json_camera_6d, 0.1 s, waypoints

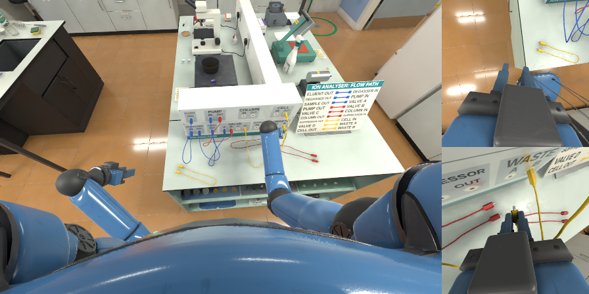R 307 -54 933, 43 12 90, 90 -9 -42, 14. L -386 101 685, 11 1 99, 97 19 -11, 30. Base. Camera 1669, 0 -50 -87
{"right": {"position": [0.307, -0.054, 0.933], "rotation": [-0.032, -0.988, 0.150, 0.903, -0.093, -0.420], "gripper": 0.014}, "left": {"position": [-0.386, 0.101, 0.685], "rotation": [0.195, -0.981, -0.010, 0.975, 0.195, -0.109], "gripper": 0.030}, "base": [0.000, 0.000, 0.000]}

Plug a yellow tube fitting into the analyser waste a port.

{"right": {"position": [0.320, -0.087, 0.948], "rotation": [-0.247, -0.952, 0.182, 0.866, -0.301, -0.399], "gripper": 0.000}, "left": {"position": [-0.387, 0.101, 0.685], "rotation": [0.194, -0.981, -0.006, 0.975, 0.194, -0.107], "gripper": 0.030}, "base": [0.001, 0.000, 0.000]}
